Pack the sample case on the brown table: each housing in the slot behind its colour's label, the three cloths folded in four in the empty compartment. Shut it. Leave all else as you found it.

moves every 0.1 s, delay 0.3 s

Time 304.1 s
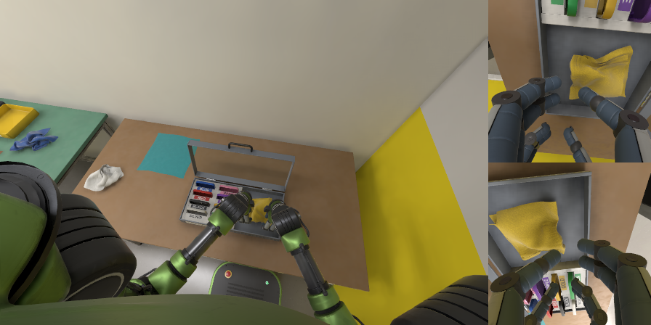C558 R518706307478598499482495402020t500481645i512518647m488518647e559649210 L498709315517598493520504598020t500519646i512482647m488482647e429650236

R510496497 L501517517504499507500
R510496497 L502519514503500507500
R509495497 L503519511502500505500
R509495497 L502520509
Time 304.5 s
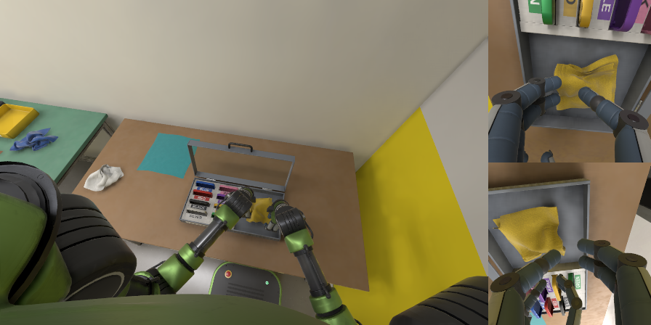C558 R522705306478598499482495402020t500481645i512518647m488518647e559648207 L498715323509600497519502598020t500519646i512482647m488482647e434651243

R509496497 L502520508
R508496497 L502520506
R507496497 L503519504
R507497497 L503518502
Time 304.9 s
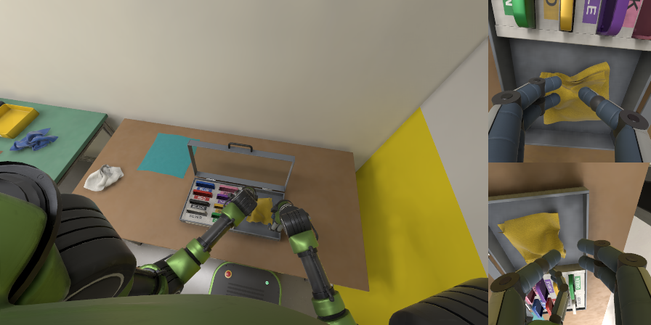C558 R525704305478598499482495402020t500481645i512518647m488518647e558648206 L499721327503600498519501598020t500519646i512482647m488482647e437652246

R506497498 L503516501
R505498498 L503513500
L502508500
hold
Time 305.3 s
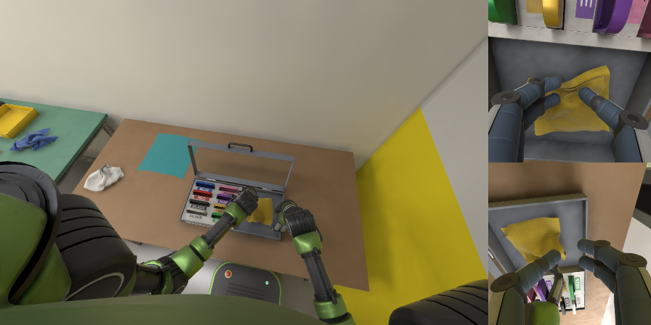C558 R527702305478598499482495402020t500481645i512518647m488518647e558648204 L500728329503600499519501598020t500519646i512482647m488482647e440652249

hold
hold
hold
hold
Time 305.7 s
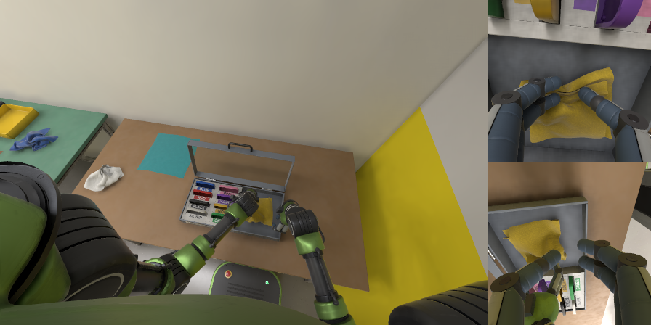C558 R529702304478598499482495402020t500481645i512518647m488518647e557647203 L500732329503600499519501598020t500519646i512482647m488482647e441652250

hold
L499499499
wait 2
L499501499
L499504499
L500506499
L500507500
L500505499
L500504499
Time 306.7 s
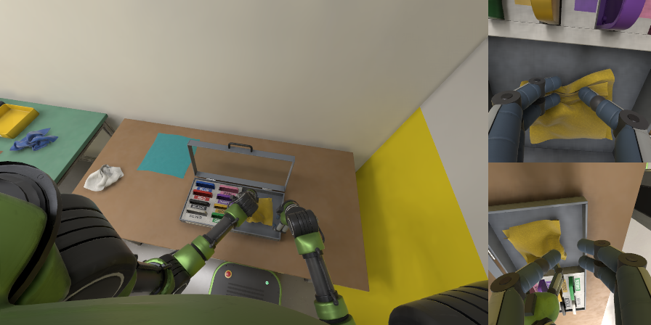C558 R529702304478598499482495402020t500481645i512518647m488518647e557647203 L500732329503600499519501598020t500519646i512482647m488482647e441652250

L500502499
hold
L499501500
L497501500
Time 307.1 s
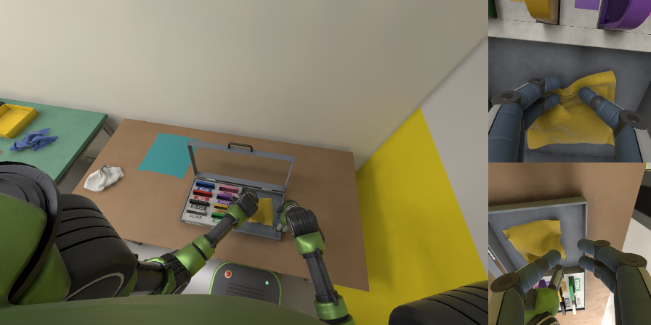C558 R529702304478598499482495402020t500481645i512518647m488518647e557647203 L500734329503600499519501598020t500519646i512482647m488482647e441652251

L496501500
L494501500
L493501501
L493501501
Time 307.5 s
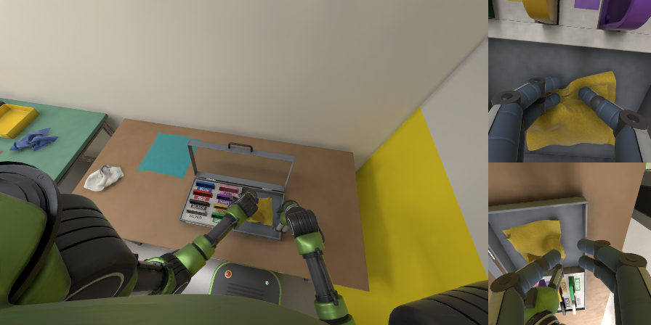C558 R529702304478598499482495402020t500481645i512518647m488518647e557647203 L500735329503600499519501598020t500519646i512482647m488482647e441652251

L493501501
L492501501
L492501500
L493501500
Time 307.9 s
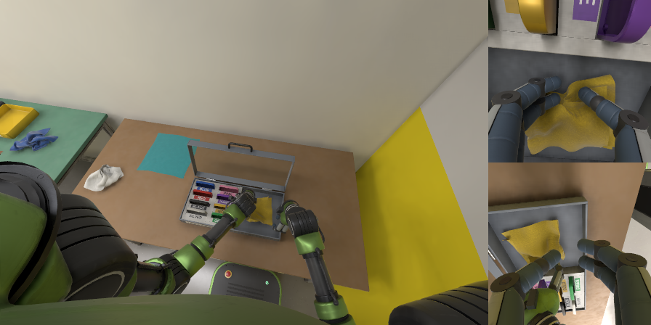C558 R529702304478598499482495402020t500481645i512518647m488518647e557647203 L498735330503600499519501598020t500519646i512482647m488482647e441652250

L495501500
hold
hold
hold
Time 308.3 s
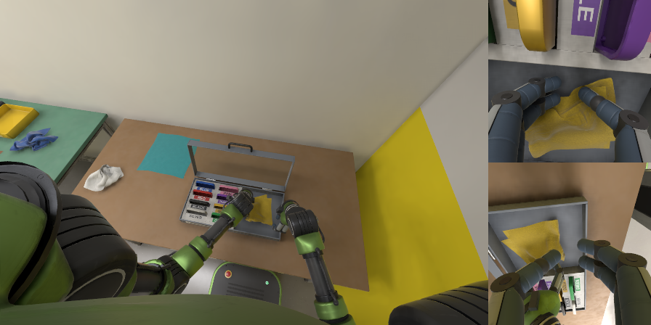C558 R529702304478598499482495402020t500481645i512518647m488518647e557647203 L496735330503600499519501598020t500519646i512482647m488482647e440652249

L500499499
L499496499
L499491499
L499486499500500499500
L500482498
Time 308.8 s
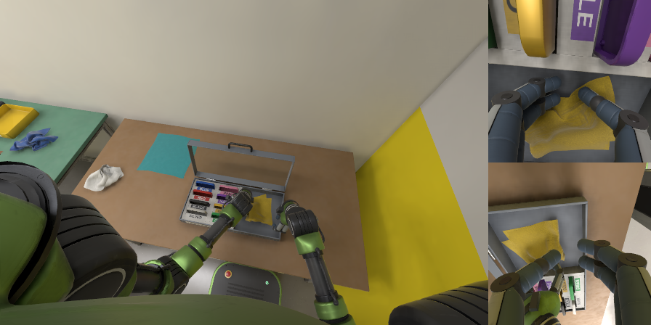C558 R529702304478598499482495402020t500481645i512518647m488518647e557647203 L495735330503600499519501598020t500519646i512482647m488482647e440652249

L499478497500500499500
L499475497500500499500t500504500i500496500m500496500
L498473495500500498500t500507500i500492500m500493500
L496472493i500493500m500493500
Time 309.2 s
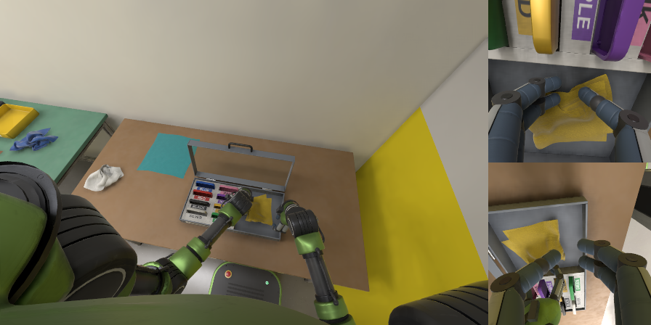C558 R529702304478598499482495402020t500481645i512518647m488518647e557647203 L495730330504600499519500598020t500519646i512482647m488482647e438652247

L493471489
L491471487500500499500
L489471484
L488473482500500498500
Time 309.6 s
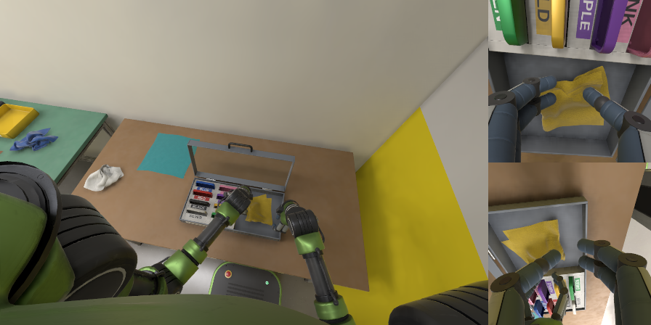C558 R529702304478598499482495402020t500481645i512518647m488518647e557647203 L494720328506600499519500598033t500526646i512475647m488475647e435651243

L488475481
L488477482
L489480484500500499500
L490484486
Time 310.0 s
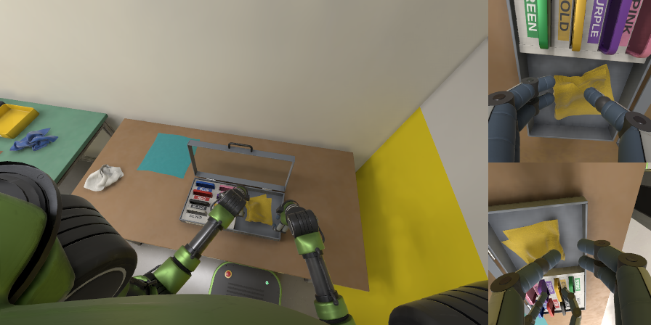C558 R529702304478598499482495402020t500481645i512518647m488518647e557647203 L490710322508600499519499598035t500526646i512475647m488474647e430650236

L493490491
L497495496
hold
hold
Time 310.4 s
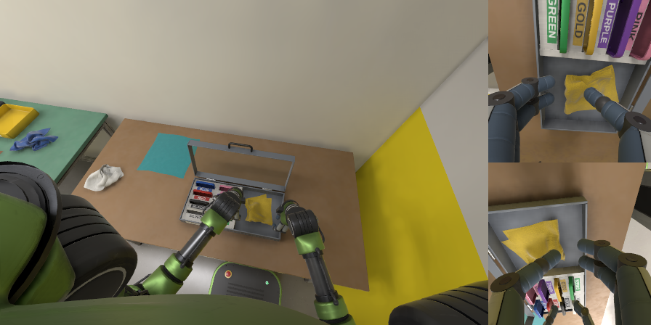C558 R529702304478598499482495402020t500481645i512518647m488518647e557647203 L487704317509600499519499598035t500526646i512475647m488474647e427649232

hold
hold
L500500499
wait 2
B500502500
B501507500
B503514500
L498500500 B504522500
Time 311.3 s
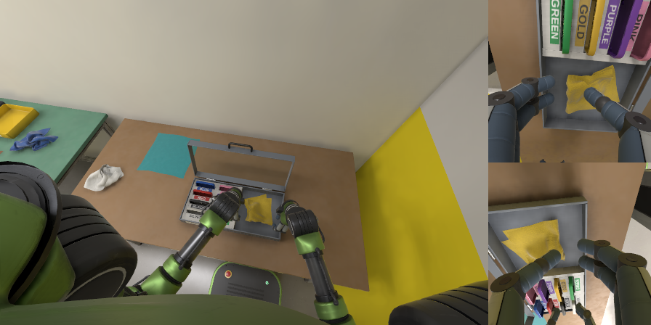C558 R529702304478598499482495402020t500481645i512518647m488518647e557647203 L486704317508600499519499598035t500526646i512475647m488474647e427648231

B506529500
B507536500
B508542500
B509547500
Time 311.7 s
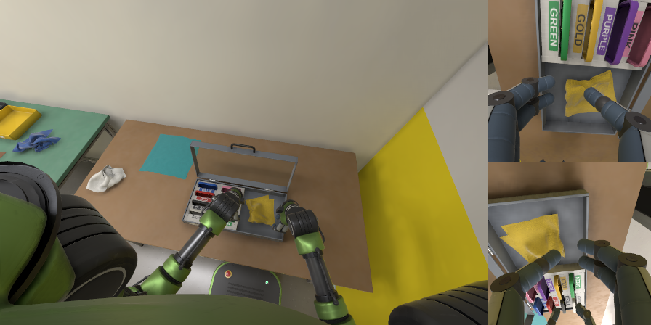C558 R528702305478598499482495402020t500481645i512518647m488518647e554647205 L485704317508600499519499598035t500526646i512475647m488474647e423648232

B510552500
B511557500
L499500500 B511560500
B512563500
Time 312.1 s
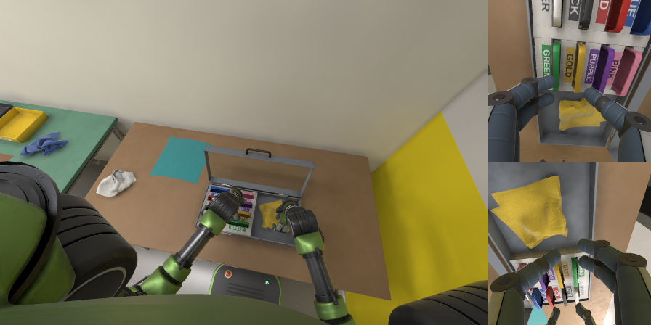C558 R529702304478598499482495402020t500481645i512518647m488518647e554647205 L486704317508600499519499598035t500526646i512475647m488474647e423648232

B512565500
B512566500
B512566500
B513566500
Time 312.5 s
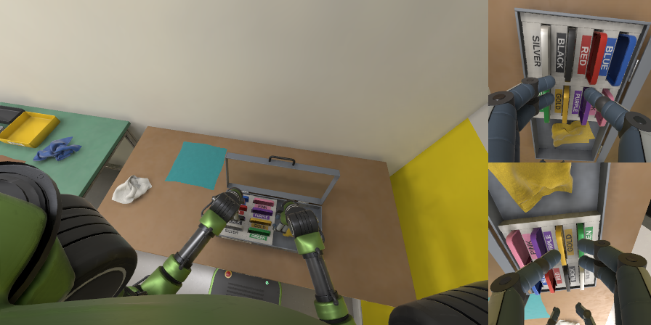C558 R529702304478598499482495402020t500481645i512518647m488518647e557647204 L486704317508600499519499598035t500526646i512475647m488474647e426648231

B513565500
B512563500
B511559500
B510555500
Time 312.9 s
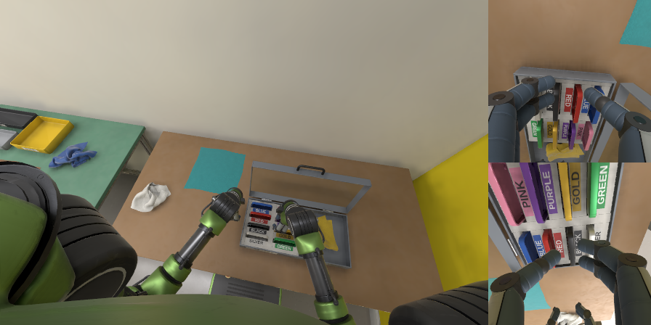C558 R529702304479598499482495402020t500481645i512518647m488518647e557647204 L486704317508600499519499598035t500526646i512475647m488474647e427648231

B509551500
B509546500
B508540500
B506534500
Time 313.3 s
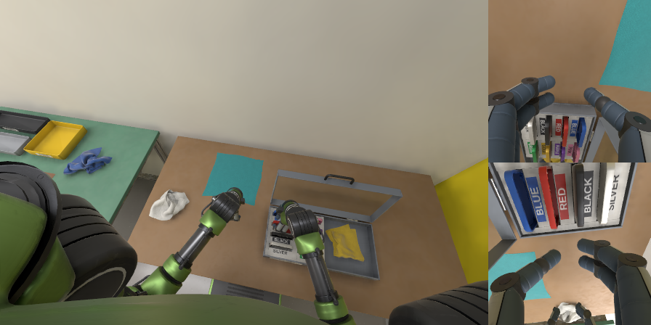C558 R529702304479598499482495402020t500481645i512518647m488518647e556647204 L487704317509600499519499598035t500526646i512475647m488474647e425648232

B505527500
B504520500
B502512500
B501506500
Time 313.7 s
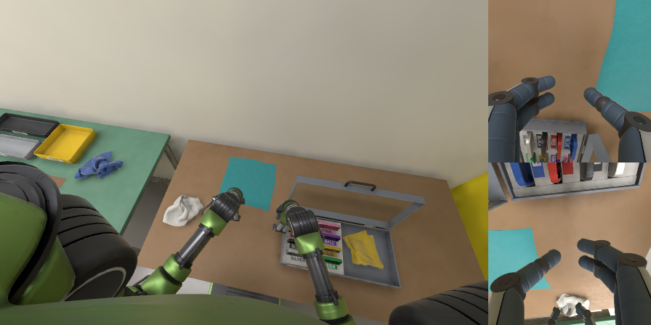C558 R529702304479598499482495402020t500481645i512518647m488518647e557647203 L487704317509600499519499598035t500526646i512475647m488474647e427648231

B506506501
B517514501
B529523501
B537530501
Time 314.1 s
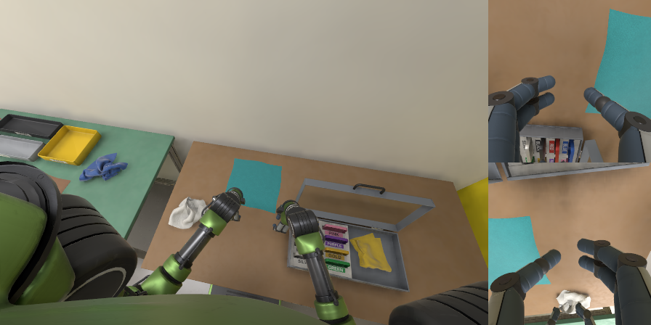C558 R530702304479598499482495402020t500481645i512518647m488518647e558647203 L487704317509600499519499598035t500526646i512475647m488474647e428648231

B539533501
B536531501
B528524501
B516514500
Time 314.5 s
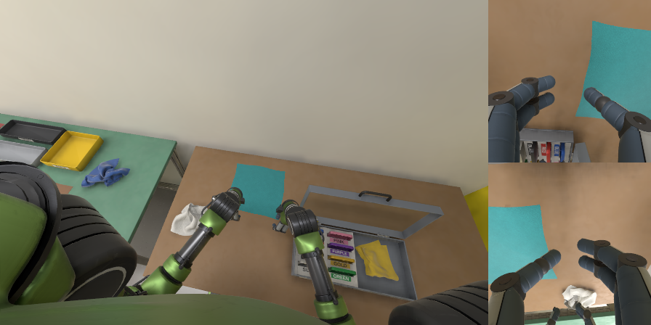C557 R528702306478598500482496402020t500481645i512518647m488518647e555648207 L485703319508600500519499598035t500526646i512475647m488474647e425648234

hold
hold
L503498496500500500500
hold
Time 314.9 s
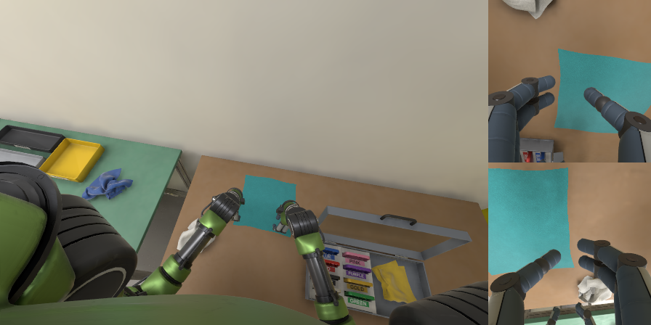C558 R530702302479598498482495402020t500481645i512518647m488518647e560647198 L488704314509600498519500598035t500526646i512475647m488474647e428648227

hold
L497502505
hold
hold
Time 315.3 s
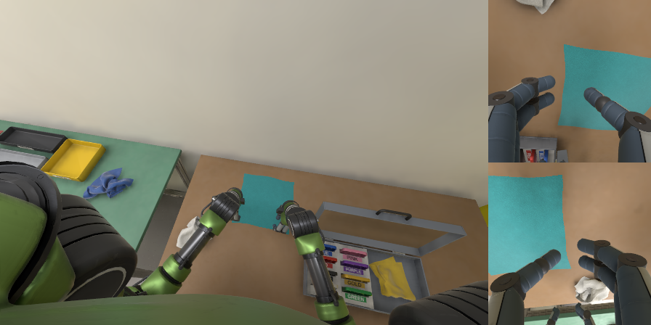C558 R528702305478598500482496402020t500481645i512518647m488518647e556648206 L486703318509600499519499598035t500526646i512475647m488474647e426648233

hold
hold
hold
hold
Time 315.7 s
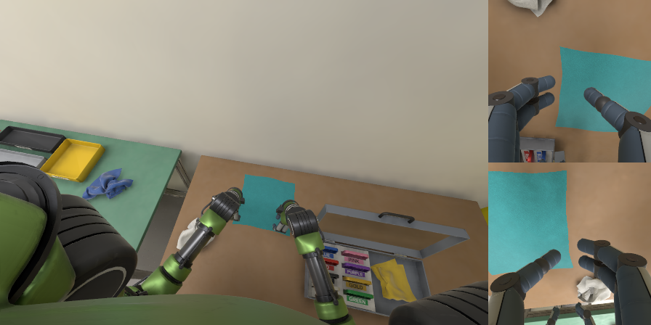C558 R529702304479598499482495402020t500481645i512518647m488518647e558647202 L487704317509600498519500598035t500526646i512475647m488474647e428648230

hold
R499504500e500505500 L499504500e500504500
R500512499e500512500 L500512499e500512500
R500521499e500520500 L500521499e500520500
